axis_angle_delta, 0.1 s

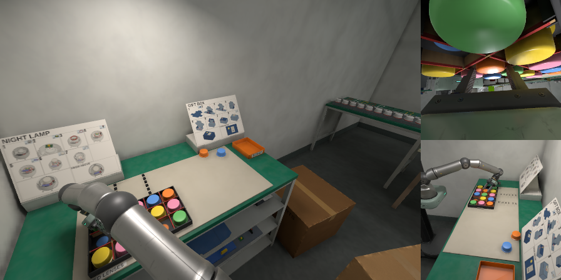R 551 204 51, -53 -53 -66, 70 -71 0, 63. Base. Camera 9 103 708, 73 -45 -52, -52 -85 0

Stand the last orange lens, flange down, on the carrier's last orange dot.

position: 0.1 -0.1 1.0; rotation: 0.00 -0.01 1.00 0.7
